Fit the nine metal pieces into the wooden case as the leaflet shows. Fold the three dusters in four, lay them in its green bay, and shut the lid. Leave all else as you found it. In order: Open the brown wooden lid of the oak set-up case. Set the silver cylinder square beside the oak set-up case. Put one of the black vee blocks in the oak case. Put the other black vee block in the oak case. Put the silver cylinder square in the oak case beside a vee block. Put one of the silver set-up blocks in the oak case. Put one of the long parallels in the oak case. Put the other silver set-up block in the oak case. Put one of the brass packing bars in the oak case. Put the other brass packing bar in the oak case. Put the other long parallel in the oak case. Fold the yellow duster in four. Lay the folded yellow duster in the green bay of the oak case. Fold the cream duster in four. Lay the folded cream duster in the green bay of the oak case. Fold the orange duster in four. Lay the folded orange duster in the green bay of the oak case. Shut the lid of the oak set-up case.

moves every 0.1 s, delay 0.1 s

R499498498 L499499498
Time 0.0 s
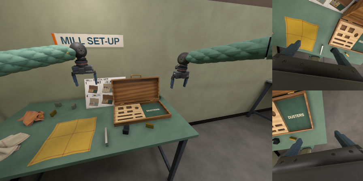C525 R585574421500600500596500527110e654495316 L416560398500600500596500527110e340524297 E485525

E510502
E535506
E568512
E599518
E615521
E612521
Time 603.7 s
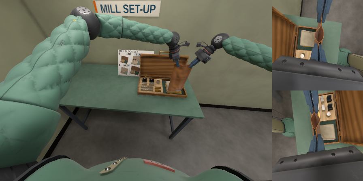C547 R606604409453588505502496600003e681557289 L584604412545589494480503402003e443525369 E503547

R500514514504501499500e492507515 L501513514504499499500
R501514514504500499500e491506517 L501514514504499499500
R501513514503500500500e491508516 L500514514504500499500
R501514515504500500500e491509516 L500514515504500500500
R501514515504500499500 L500514515504500500500
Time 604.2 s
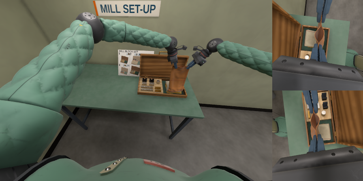C547 R607612417454588510503490599003e679559293 L585612420546589500481510402003e447529369 E503547

R501513515504500499500 L501514514504500500500
R501513514504500499500 L501513514504500499500
R501514514504500500500 L501513514504500499500
R500514514505500500500 L501514514504500499500e519521501
R500513515505501499500 L501515514505500500500e519520500
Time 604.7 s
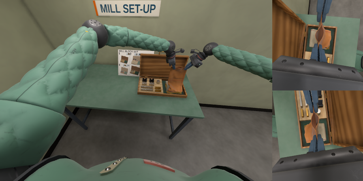C547 R608620425454588516502483599003e677562297 L586620428547588505481516403003e450535370 E503547

R501513515505501499500 L501513515505500500500e518523500
R501514514505500499500 L500513514505500499500e517525501
R501514514505500499500 L500514515505499499500e517524500
R501513515505500499500 L501514515505499499500e520524500
R501513515505500499500 L501513514505500499500
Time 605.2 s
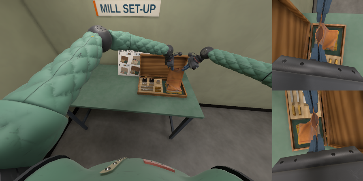C547 R609629434455586523502475597003e674566300 L587629436547587512481524405003e454540370 E503547

R501512513504500500500 L500511512505500499500
R500509511504500500500 L500510510505500500500
R500506507 L500506507
R499504504502500499500 L500503505502500500500
R499501502 L499501502
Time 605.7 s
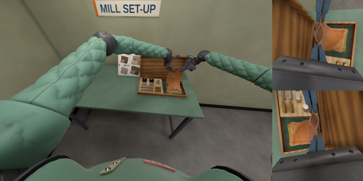C547 R610635440456585529502469595003e672570303 L588636442548586518481531407003e457545370 E503547

L499499499
R499498499501500500500 L499498498501500500500
hold
L499498498
hold
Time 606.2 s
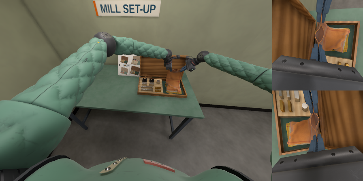C547 R610636441456585530502467594003e672570303 L588636443548586520481532407003e458546370 E503547

hold
R499497499
L498497499
R499497499
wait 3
R498495497499501500500 L499495496
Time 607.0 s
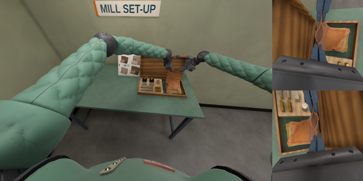C547 R610636441456585530502467594003e672570303 L588636443548586520481532407003e457546370 E503547

R497492494498501500500 L499492494499500500500
R497488490498500500500 L498487491498500500500
R497485487497499500500 L498484488497500500500e506503499
R497481485496500501500 L497480485496500500500
R497478483495500501500e499494503 L497478483495500500500
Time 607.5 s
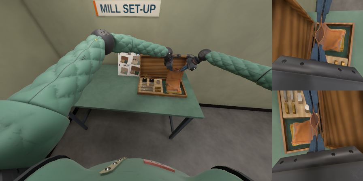C547 R609632437456586527502471596003e673568302 L588632439548586517481529406003e456543370 E503547

R497478482495500500500e500493501 L497478482495500500500
R496477482495500500500e500492501 L497478481496500500500
R496478481496500500500 L497479481496500500500
R497478481495500500500 L497479480495500500500
R497480480495499501500 L497479480495500501500e504501500
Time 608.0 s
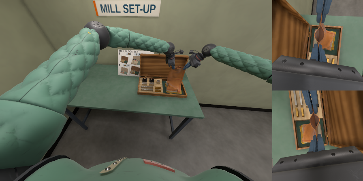C547 R608621429455587520503479598003e676563298 L587621431548587510481521404003e451536370 E503547

R496479480495499501500 L497479480495500501500e503498499
R496480480496500500500 L497480480496500501500e502498499
R496480480496500500500 L496480480496500500500e502499500
R497479480495500501500 L496480479495501500500e502500500
R497479480495500501500 L496480480495500500500
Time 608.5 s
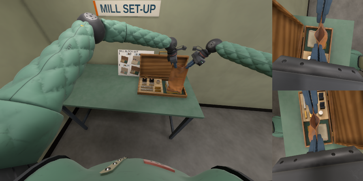C547 R607612419455588513503486599003e679559293 L586612421547588503481513403003e447528369 E503547

R496479481496500500500 L497479481496500500500
R496480481497500500500 L497479481497500501500
R497479481497500500500 L497480480497501501500
R497480480497500501500 L497480481497500500500
R496483481 L496483481e502496499
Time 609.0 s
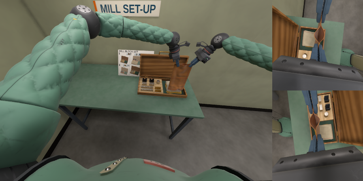C547 R606602410454588508503493600003e681556289 L585602412546589497480507402003e444523368 E503547

R496488483499499500500 L496487483499500500500
R497491486 L497491485
R498494490499500500500 L498494490
R498497495 L498497494
R499498497
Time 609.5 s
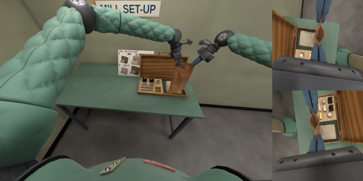C547 R605598404454588506503495600003e683555285 L584598405546589496480505402003e441517368 E503547

Re497499507 L499498499
L499498499
hold
hold
R498498499
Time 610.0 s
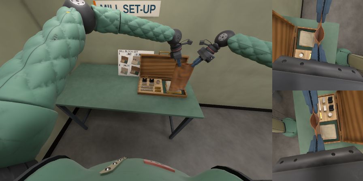C547 R605598403453588506503495600003e684554284 L584598405546589496480505402003e441517367 E503547

hold
hold
hold
hold
hold
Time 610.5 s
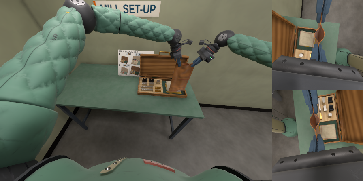C547 R605598403453588506503495600003e684554284 L584598405546589496480505402003e441517367 E503547

hold
hold
hold
hold
hold
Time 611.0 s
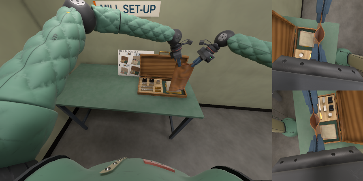C547 R605598403453588506503495600003e684554284 L584598405546589496480505402003e441517367 E503547

R499500500 L498500500
R499503501 L498503502
R499506504 L499506504
R499508506 L499508506
R500510509501500499500 L500509509
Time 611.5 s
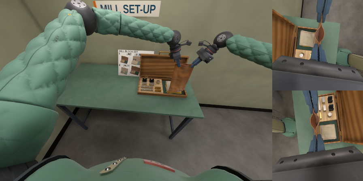C547 R605600405453588506503495600003e683555285 L584600407546589495480505402003e441519368 E503547

R500510512502500499500 L500510512501500500500
R500509514 L500509514502500500500e516517503
R501507516502500500500 L500507515503500500500
R501506515503500500500 L501506516503500500500
R501506515504500499500e492502516 L501507515503500499500
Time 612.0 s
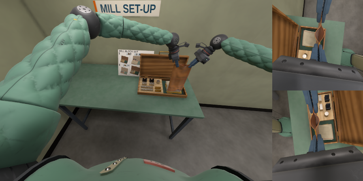C547 R606605412454588508503492600003e681557289 L585605414546589498480508402003e444523368 E503547

R501507515504500499500 L501507515504500499500
R501507516503500499500 L501508515e516517502
R502508515503500500500 L501508515503499500500e518515502
R501509515503500500500 L501509515504499500500
R502510514504500499500 L501510514504500500500
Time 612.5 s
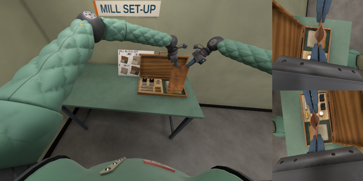C547 R608610420454588513502486599003e679557294 L586610422546589502481513403003e447527369 E503547

R501508514504500499500 L501508514504500499500
R501509513504500499500 L501509514504500499500
R500510513503500500500 L501510513504500499500
R500511513503500500500 L501511512503500500500e519521501
R501511514504501500500 L501511513504500500500e520520501
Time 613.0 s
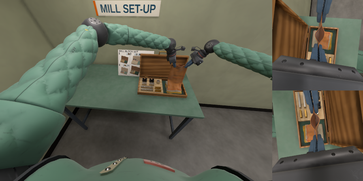C547 R609616428455587518502481598003e677560297 L587616430547588508480519404003e450533370 E503547

R501511513504500499500 L501511512504500500500e519521501
R502511512504500499500 L500512512504500499500e517522501
R501511511504500499500 L500512511503500499500
R500512511504500499500 L501511511504499499500
R500512511503500500500 L501512511504499500500
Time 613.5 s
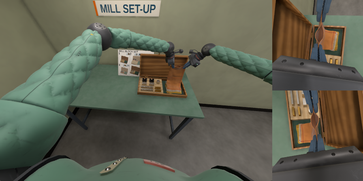C547 R610623435456586524502474597003e674563300 L588623437548587513481524405003e454537370 E503547

R501514510503500500500 L501514510504500500500
R501514509503501499500 L500515510503500499500
R501514509503501499500 L500514508503500499500
R500512507503500500500 L499512507503500500500
R499510505503500500500 L500510505503500500500e518519498
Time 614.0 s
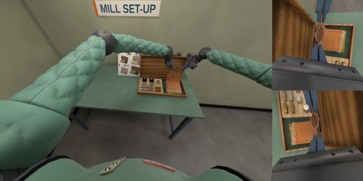C547 R611631441456585528502470595003e672567303 L589632443548586518481530406003e457544370 E503547

R500506504 L500506503
R500504502502500499500 L500503501
L499501500501500500500
R499499499 L499499500
R499498499500500500500
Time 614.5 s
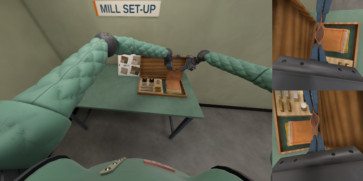C547 R611635442457585531502467594003e671570304 L589635444548585520481532407003e459546370 E503547

hold
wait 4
R498498497 L498498496
R498500494501500501500 L498499493502500499500
R498501490502500500500 L498500490503500499500
R498501487503500500500 L499501487503500499500
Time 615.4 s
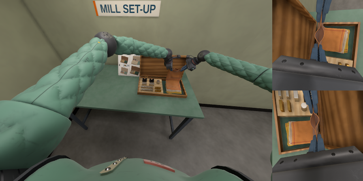C547 R611636441456584531502467594003e672570303 L589636444549585520481533408003e458545370 E503547

R497503485504500499500 L499503484504500500500
R498506484504500500500 L498506482504500500500
R498508484504500500500 L498508483504500500500e508501498
R498510484504500500500e503505495 L498509484504500499500e511500499
R498511485504500499500 L499510485504500499500e513501498
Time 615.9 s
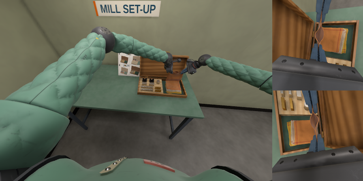C547 R610639435456582536502461592003e676571296 L589639437549583526481539410003e457540370 E503547

R497510485504500499500 L498511485504500500500e512506499
R497511485503500499500 L498511485504500500500
R498511486503500500500 L497512485503500500500e507515501
R498512487503499500500 L498512486503500500500e501522502
R498513487503500500500 L498513487503500499500e498530504
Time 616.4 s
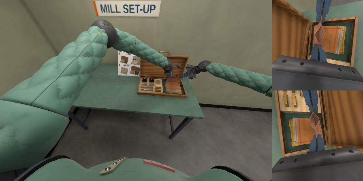C547 R610645428457581541501455589003e679571290 L588645430550581531481545412003e460534369 E503547

R498513488504500499500 L498514487504500499500e496533504
R498513488503500499500 L497513488e500529503
R498514488503500500500 L498513487503500499500e504521501
R498513488503500500500 L499513487503500499500e506518500
R499514488503500499500 L498514487503500500500
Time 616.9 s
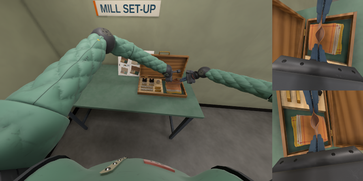C547 R609653422457578545501451587003e682573285 L588653424550579535482549415003e457542370 E503547

R498514489503500499500 L498514488503500500500
R497514489503500500500 L498516488503500500500
R497513490502500500500 L497515489503500499500
R498512491502500500500 L497512491502500499500
R498510492502500500500 L498510492502500500500
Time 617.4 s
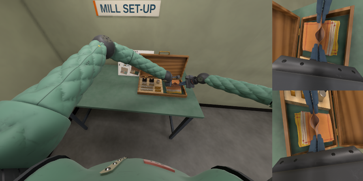C547 R609661417458576549501446584003e683576281 L588661419551577539482554418003e454550371 E503547

R499507493 L499508493
R499504495501500499500 L499505494501500500500
L498502497
L498500498
hold
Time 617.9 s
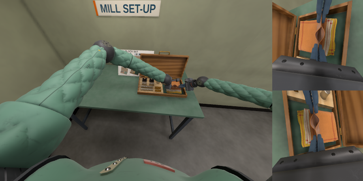C547 R609665415458576550500445583003e683577280 L588665417551576540482555419003e453555371 E503547

hold
hold
hold
L499499498
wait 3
R499496500 L498496501e512498498
R499493503500501500500 L499493504
R500489507499501500500 L499489507499500500500
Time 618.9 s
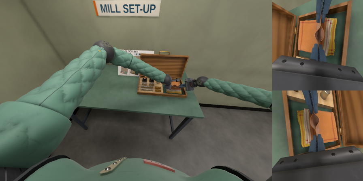C547 R609666415458576550500445583003e683577280 L588666417551576540482555419003e454556371 E503547

R499488510498500500500 L499489508497499500500
R500482514497500500500 L500482514497499500500
R500481515497500500500 L500480516497500501500e514490497
R500480516497500501500e492504520 L500480515497500501500e507501499
R500480517496500501500 L500480515496500501500e505506499
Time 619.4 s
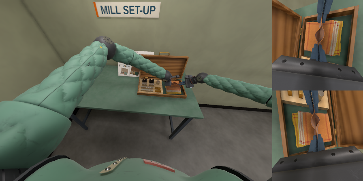C547 R610660421458577548501448585003e681576284 L588660424550578538482552416003e456549371 E503547

R500477519496500500500 L500479517496500500500e508504499
R500481517496500500500 L499482517496500500500
R501482517496500500500 L500482516496500500500
R501480518496500500500 L501479518496500500500
R500481519496500500500 L500481518496500500500
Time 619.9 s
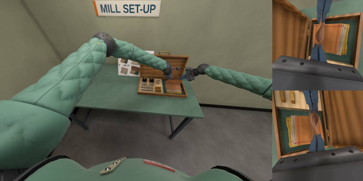C547 R610650430457580542502454589003e678573291 L589650433550581532482545413003e456546370 E503547

R500481519496500500500 L500482518496500500500
R500481518495500500500 L500482518496500500500e513522499
R501482517495500500500 L500482517496500500500
R500483516496500500500 L500484515496500500500
R500487513497500500500 L500487512497500501500
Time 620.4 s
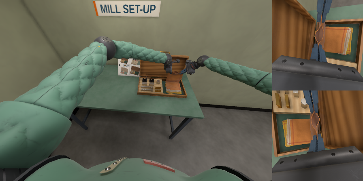C547 R611642440457583535501462592003e673572301 L590642443549583525482538409003e457551370 E503547

R500489510498500500500 L500488509
R500491506 L500491506499500500500
R499494503499501500500 L500494502
hold
R499498499500500500500
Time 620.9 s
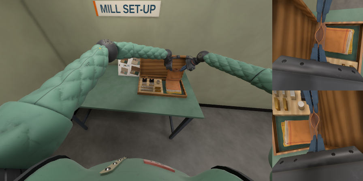C547 R612637445456584532502465594003e670571305 L590638448549585522481535408003e458554370 E503547

L498498499
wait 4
L499497498
hold
L499497499
hold
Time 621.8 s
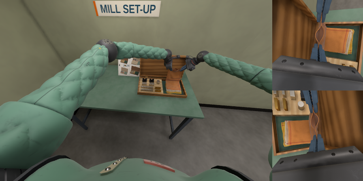C547 R612637445456584532502465594003e670571306 L590637448549584522481535408003e458554370 E503547

hold
hold
R498499496 L499499496
R498500494501500500500 L499500493
R498501490502500500500 L499501489501499500500
R498502487503500499500 L498502487503499500500e508503499
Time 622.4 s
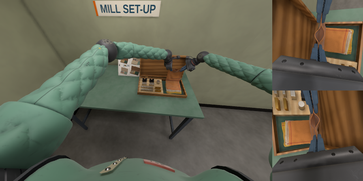C547 R611638444456584533502464593003e670571305 L590638446549584522481535408003e458554370 E503547

R498505485503500499500 L498504485504500500500e507501499
R498508483503500500500e503506494 L497506483504501500500
R498509483504500500500 L498509483503500500500
R498509484504500500500 L498509484504500500500
R497512484503499499500 L497511483504500500500
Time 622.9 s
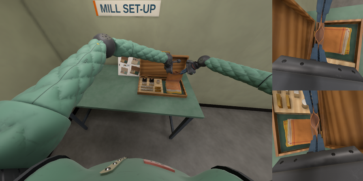C547 R611641437457582538502459591003e675571298 L590641439549583527482540410003e456548370 E503547

R497512485503500499500 L497511484504500499500
R497511486504500499500 L497511485503500499500
R497512485504500500500 L498512485503500500500
R498512485503500500500 L498512485503500500500e513507499
R499512486503500500500 L498513486504500500500
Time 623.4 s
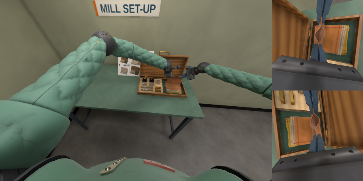C547 R610649430457580543501453588003e678573291 L589648432549581532482546413003e456545370 E503547

R497513486503500499500 L498513485
R498513487503500499500 L497514485503500500500
R497512488503500500500 L497513487503500499500
R497513487503500500500 L497514487504500499500
R497514487503500500500 L497514487
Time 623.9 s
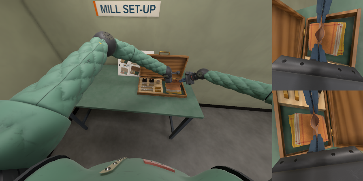C547 R610657424458578547501449586003e680576286 L588657426550579536482551416003e457545370 E503547

R498513488503500499500e498507502 L497513486503500500500e507518499
R498512489503500499500e499504501 L498513488503500500500e507518499
R499509491e498506502 L498511490e507517499
R499507492502500500500 L498507492502500500500e507515499
R498505494 L498504494e507512499
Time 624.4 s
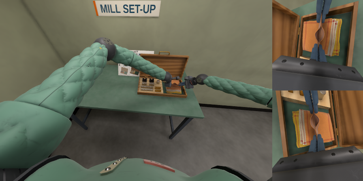C547 R609663419458576550500445584003e682576283 L588663421550577540482554418003e456552371 E503547

L498502496e508510499
L498500498e510506499
Re496504507 Le510503499
hold
hold
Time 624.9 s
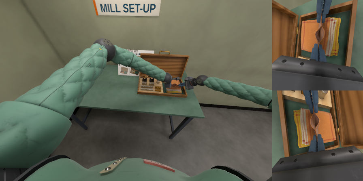C547 R609664418458575551501444583003e682577282 L588664420550576541482555419003e455554371 E503547

hold
hold
hold
L498499499
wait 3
R498498497 L498499497
R498499496501500500500 L498499495501500499500
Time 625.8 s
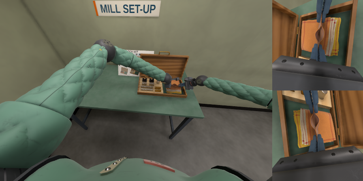C547 R609664418458575551501444583003e682577282 L588664420550576541482555419003e455554371 E503547

R498500494 L498500494
R498500493502500500500 L498501493502500499500
R498501492502500499500 L498502491
R498502492502500499500 L498504490502500500500
R498503492502500499500 L498503492503500500500
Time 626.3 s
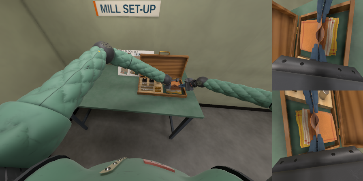C547 R609665416458574552500442582003e683577280 L587665418551575542483557420003e453557371 E503547

R498502493503500500500 L498503493503500499500
R498501495 L498502495
R498500496501500500510 L498501496501500500510
R498500497500500499507 L499500498500500500507
R499499498 L499499498500500500500
